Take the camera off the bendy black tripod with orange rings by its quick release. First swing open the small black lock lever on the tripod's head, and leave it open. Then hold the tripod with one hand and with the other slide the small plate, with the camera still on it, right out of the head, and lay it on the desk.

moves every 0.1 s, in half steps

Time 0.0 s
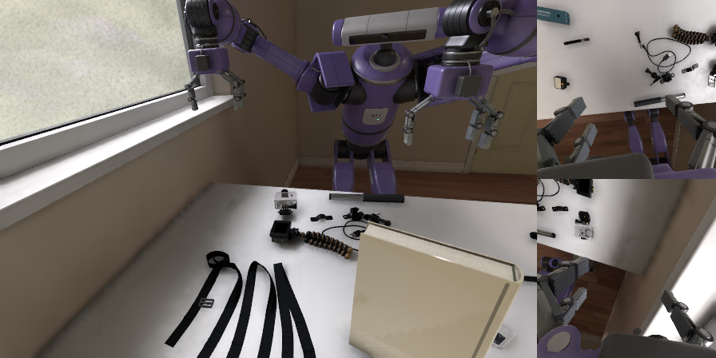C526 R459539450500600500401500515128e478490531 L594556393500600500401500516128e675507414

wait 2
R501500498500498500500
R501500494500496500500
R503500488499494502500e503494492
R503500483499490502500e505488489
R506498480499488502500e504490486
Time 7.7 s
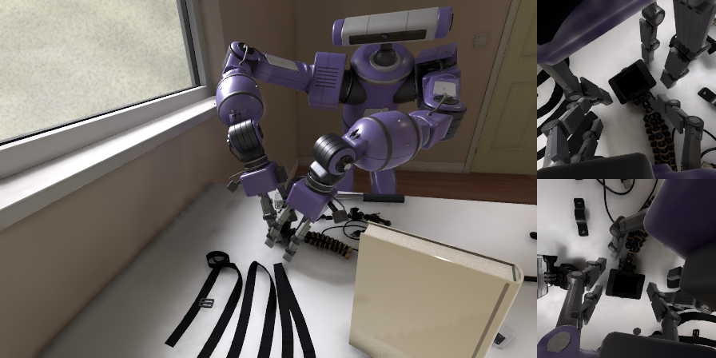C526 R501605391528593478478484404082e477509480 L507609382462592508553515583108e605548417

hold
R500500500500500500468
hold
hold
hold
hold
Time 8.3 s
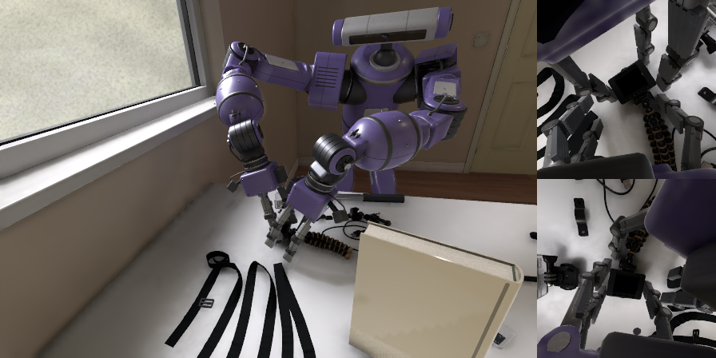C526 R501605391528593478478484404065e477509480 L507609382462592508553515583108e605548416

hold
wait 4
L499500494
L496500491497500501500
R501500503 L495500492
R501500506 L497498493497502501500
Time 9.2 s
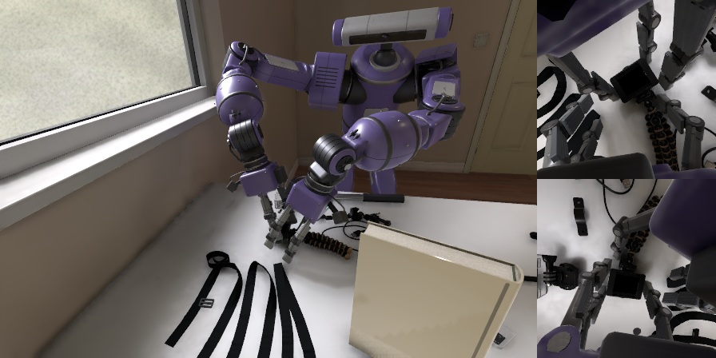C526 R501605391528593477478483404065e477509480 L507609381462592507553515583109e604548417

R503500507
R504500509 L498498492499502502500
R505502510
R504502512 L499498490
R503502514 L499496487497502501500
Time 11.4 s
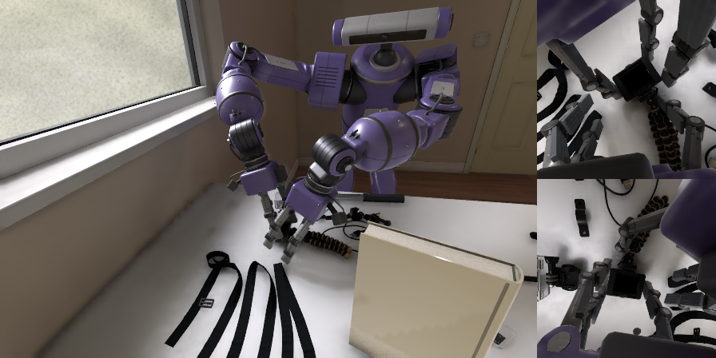C526 R501605392528593477477483404065e476509481 L507609380462592508556516581109e603548417

R499500494 L512496500500502500510
L522488491499502497500
L532486490
R501500498 L535484496499500497500
L537486509499500494497
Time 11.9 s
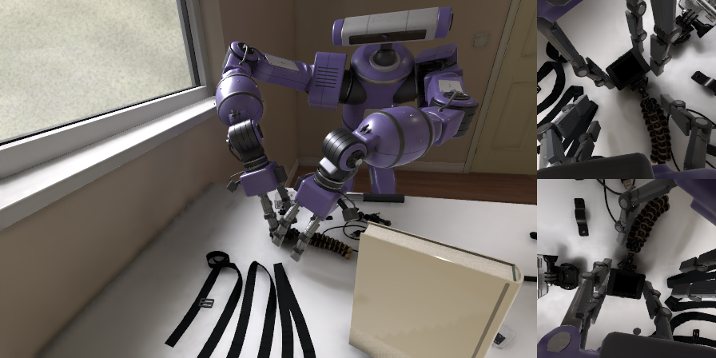C526 R501605391528593478478484404065e477509480 L512606379463593507556516581117e611546413

L533488523499500494460
L530490528499500494460
L526492526500500496460
L519494519500502496460
L511498512499502497460
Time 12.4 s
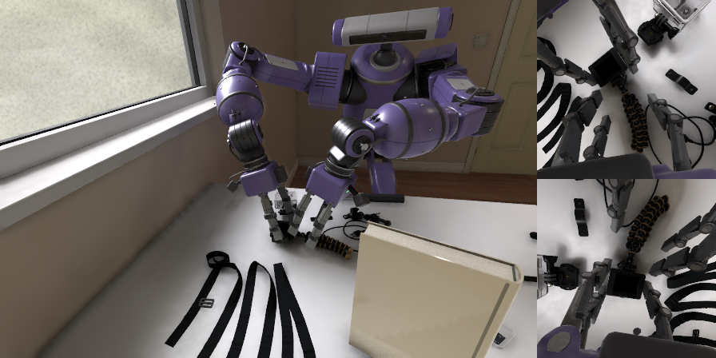C526 R501605391528593478478484404065e477509479 L521603385468595506557515581079e620544410

L504498505501500498465
hold
hold
hold
hold
hold
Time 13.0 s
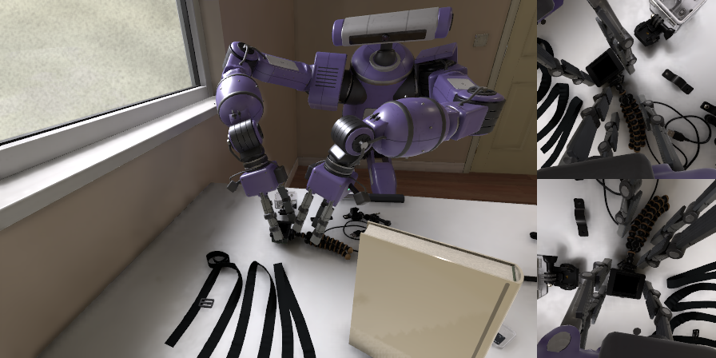C526 R501605391528593478478484404065e477509480 L521603386469595506557514581044e621544410

L498508499
L496514500500502500489
L497516501
L498512499
hold
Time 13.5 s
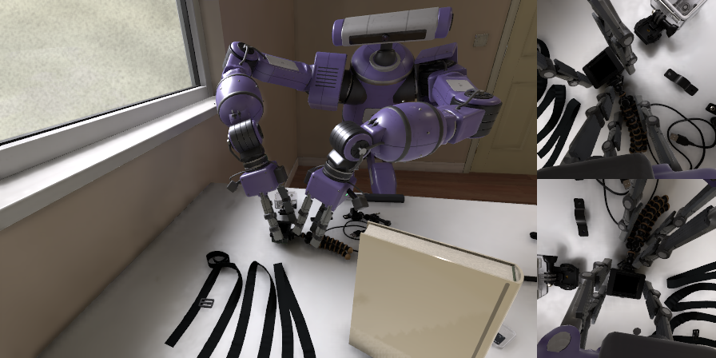C526 R501605391528593478478484404065e477509480 L521606386469595506558514580033e620546410

L500504500
R500502500 L502508501501500498500
R500504500 L502512501
L503516502502500497500
R500506500 L503520502501500494500
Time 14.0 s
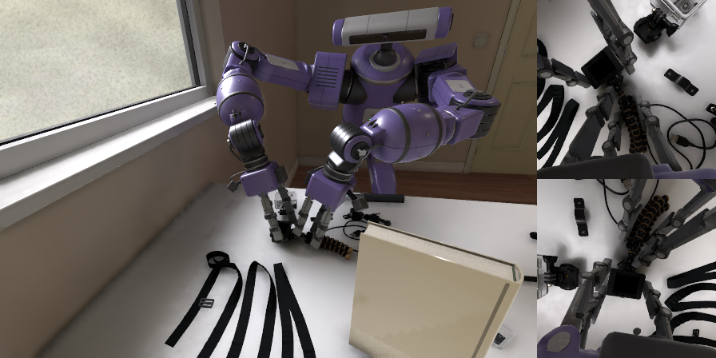C526 R501605391528594478478484404065e477509479 L521607386469595507558513580033e619546410

L503526502
R498508499 L504532505501500494500e493504503
R498510499 L504538505503500492500
L504542505505500489500
L506544506
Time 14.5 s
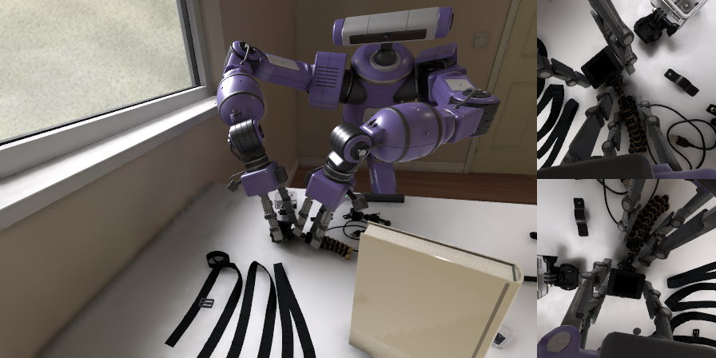C526 R501605391527594478478484404065e477509479 L521607386469595506558513581034e619545410

hold
hold
R498512499 L506550506
R498514499 L506556506504502486500
hold
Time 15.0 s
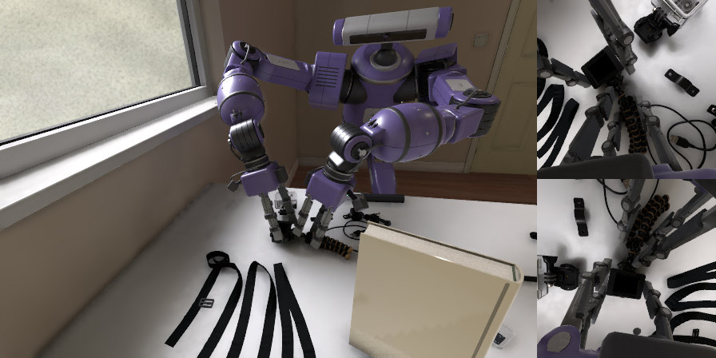C526 R501605391527594478478483404065e477509479 L521607386468595506558514581034e619546410

L506556506
hold
hold
R498516499 L507560507505502484500
L507564507506502483500
hold
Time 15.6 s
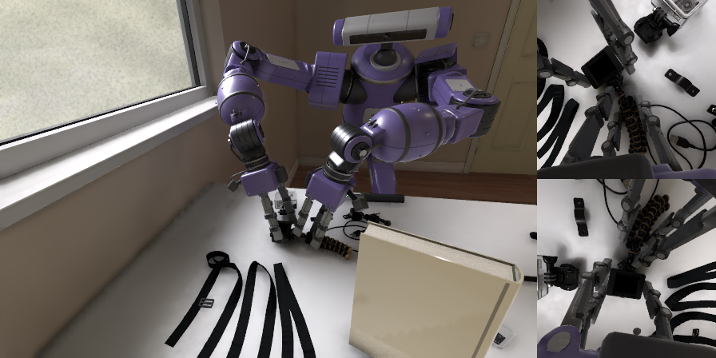C526 R501605391527594477478483404065e477509479 L521607386468595506558514580034e619546410

hold
L507568507
L507570507
R496506495501500498500 L496506495501500498500
hold
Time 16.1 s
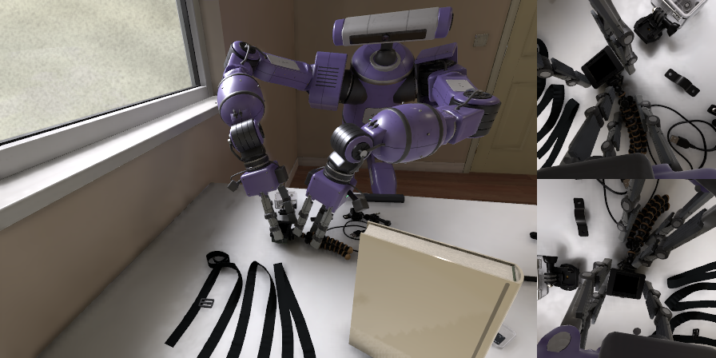C526 R501605391528594478478484404065e477510479 L521607386467594506557515581034e621546410

hold
hold
hold
R500508500502498501500 L499512502502502497500
R497510501 L501520503503502495500
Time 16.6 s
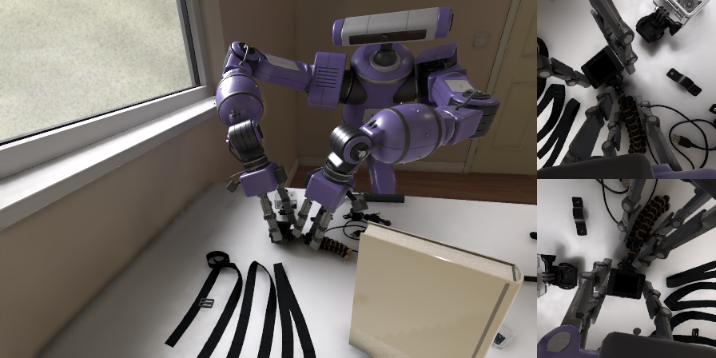C526 R501605390528594478478484404065e477509479 L520607385469595506558514580034e618546410

L500526504504502493500
R494512501 L501534506504500493500
L500540507504500493500
R494514501 L502548508504500493500
R494516501 L502552508505500492500
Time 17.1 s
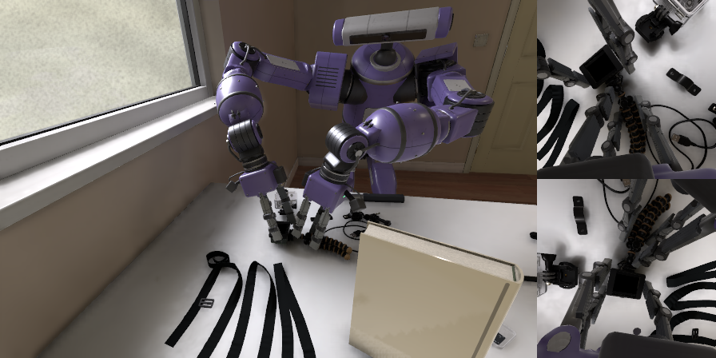C526 R500605390528593478478483404065e477510479 L520607385471596506559513580035e616546411

R494516501501498498500 L504558509
L503562511508500491500
R494518501 L503564511
hold
L504564509
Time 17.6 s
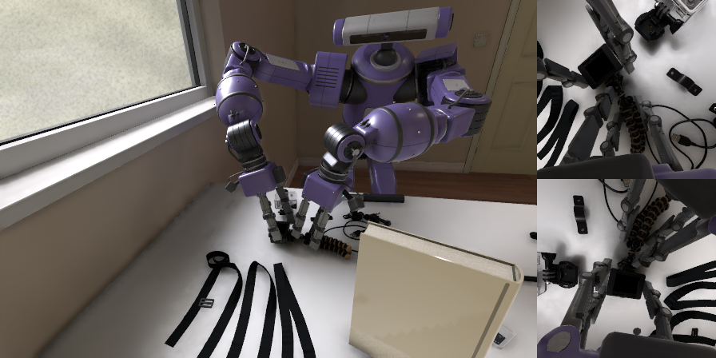C526 R500605391528593477479483404065e477510479 L520608385473596504559513580037e615546412

R496518500
hold
R496516500 L504562509
R497512501 L502550508509500494500
R500506500503500502500 L501538506507500497500
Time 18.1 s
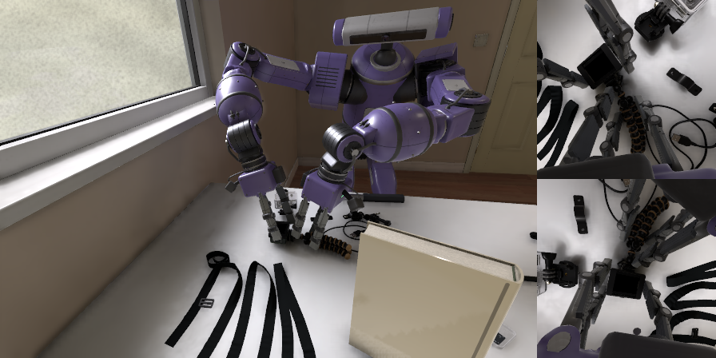C526 R500605391528593477479483404065e477510479 L520608385474596504559513579036e615545412

R500502500 L501524503504500498500e502502501
R500494500 L500514500502500501500
R500486500 L500512500
R500478500
R500474500
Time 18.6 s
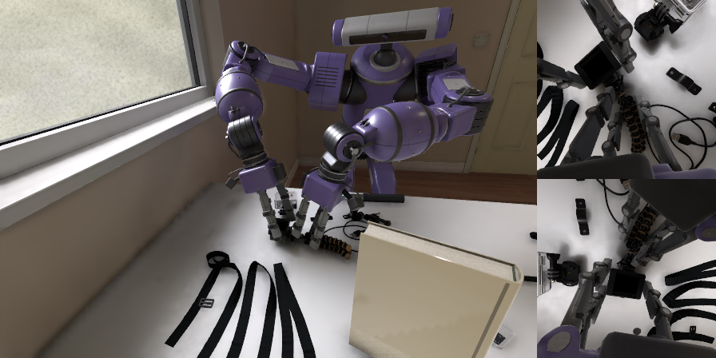C526 R500603391527594478479484404065e477509480 L520607385473596504560513579033e616544411

R497472498
R497474498
R496478500
R498488499
hold
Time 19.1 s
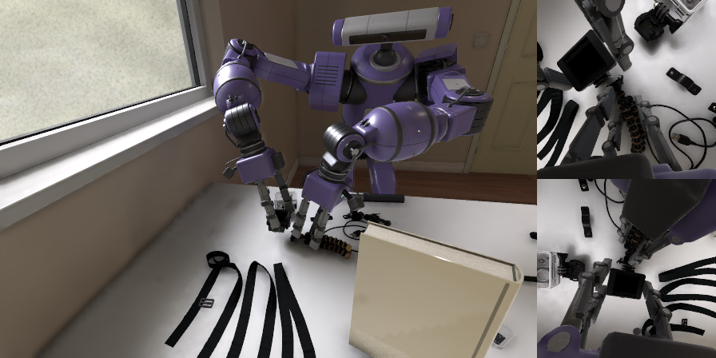C526 R500596391527594478479484404065e476507482 L520607385473596505559513579033e616544411

R499502497
hold
hold
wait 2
R499504497
hold
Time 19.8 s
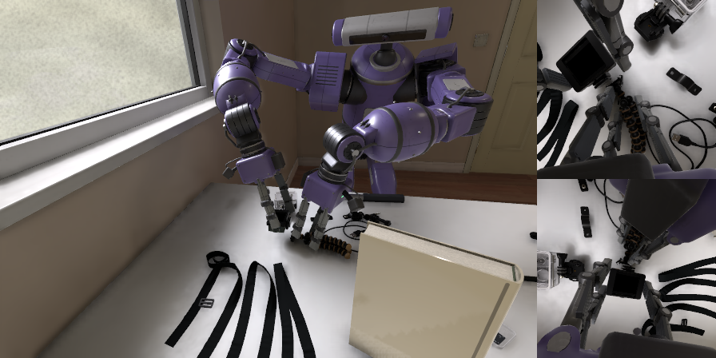C526 R500596391527594478479484404065e476507482 L520608385473596505559513579033e616545411

hold
hold
R483500501500510500500
R467502503500522500500
R456514506500528500500
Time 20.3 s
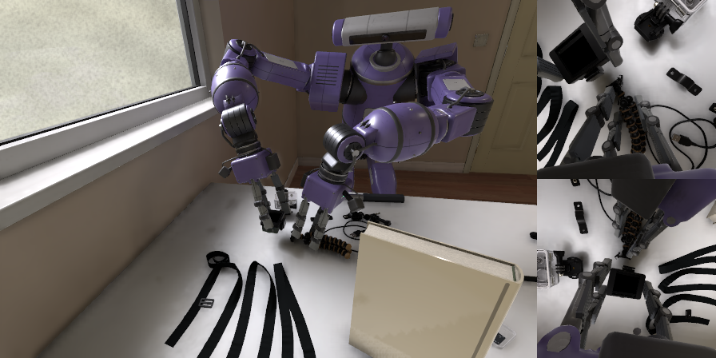C526 R495597391525594476468484406065e475507484 L520608385473596505559513579033e616545411

R453524503500530500500
R466534502500528500500
R483536501500524500500 L500508500501500498513
R493530500500514500500 L501508503
R498520499500504500518 L501506503
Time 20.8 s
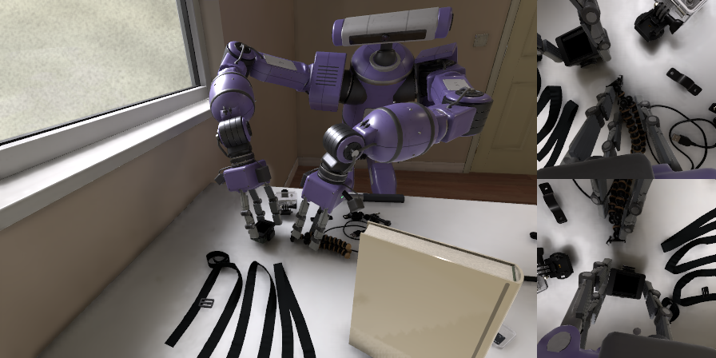C526 R489605392520594471450484415065e474509485 L520608385473596505559512580033e616545411

hold
R500502500500500500500 L501506503500500500500
hold
hold
hold
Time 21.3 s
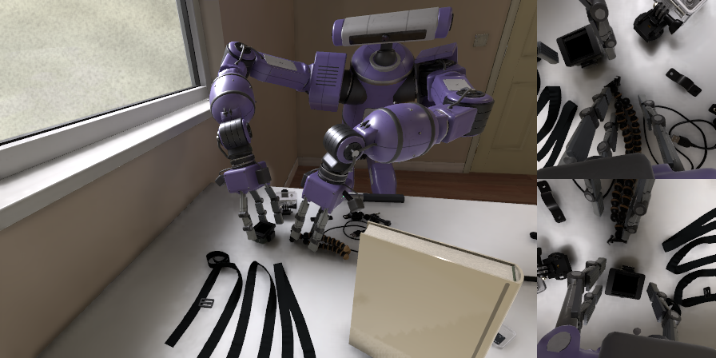C526 R489605392520594471450484415083e474509485 L520608386473596505559513580047e616545411

hold
L499502502
hold
hold
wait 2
R502500501
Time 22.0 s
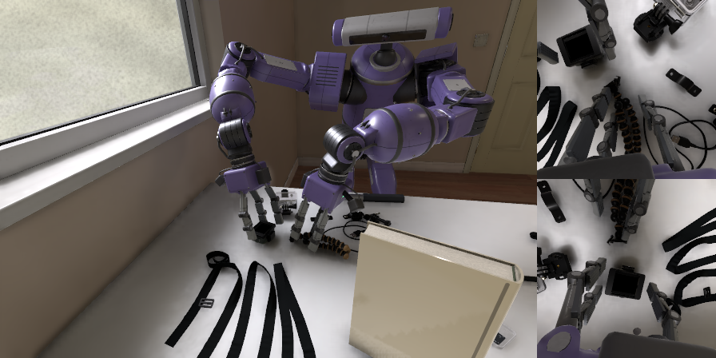C526 R489605392520594471450484415083e474509485 L520608386473596505559513580047e616545411

hold
R500500500
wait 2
R500496500 L500496500
R500490500 L500490500
R501480503 L498476499
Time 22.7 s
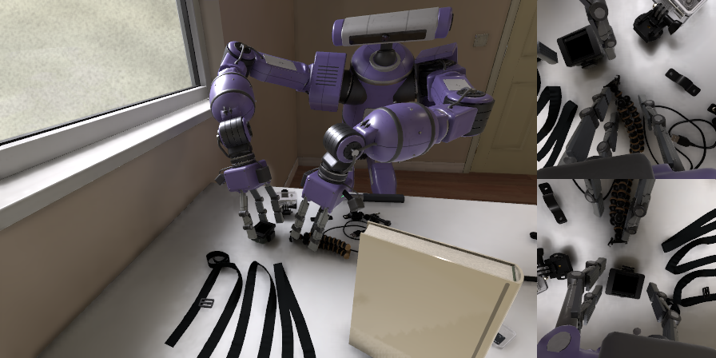C526 R489604392520594471450484415083e474509485 L520607386473596505559512580046e616544411

R501470506 L498462499
R503458507 L503448499
R507450507 L509440501
R512442510 L519430503
R516438512 L531430507e534458488
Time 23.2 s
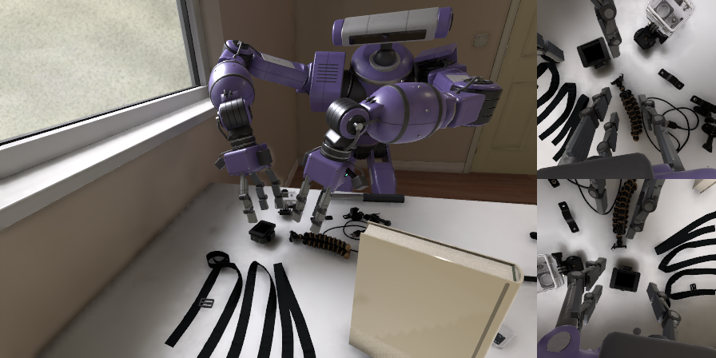C526 R490592394520594471450484415083e472507492 L522593386473596505559512580046e619537410

R515450510 L528444508
R510468506 L521464508
R506486501 L510484504
hold
L500500500
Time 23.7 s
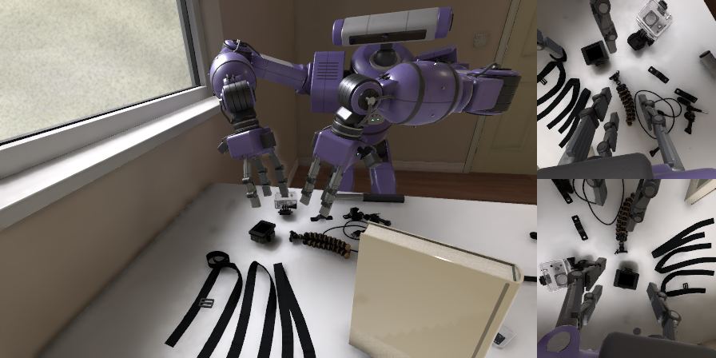C526 R493584395520594471450484415083e471507495 L527584387473596505559512580046e624532408

hold
hold
hold
hold
hold
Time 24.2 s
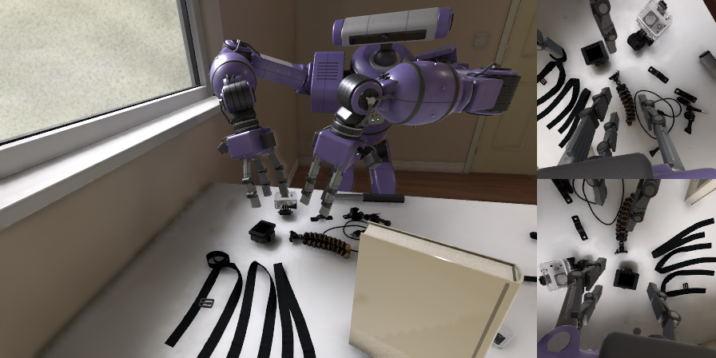C526 R493584395520594471450484415083e471507495 L527584387473596505559512580046e624532408

hold
hold
hold
hold
hold
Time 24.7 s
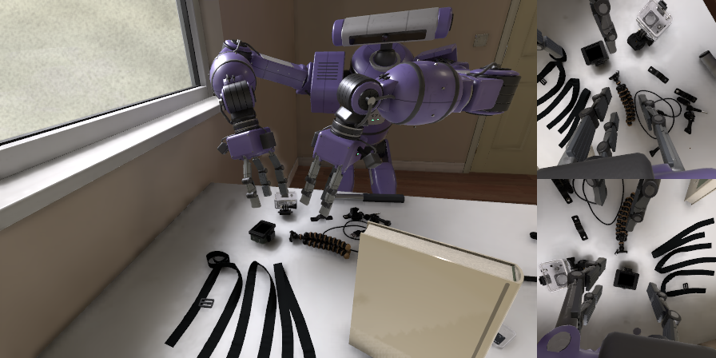C526 R493584395520594471450484415083e471507495 L527584387473596505559512580046e624532408

done
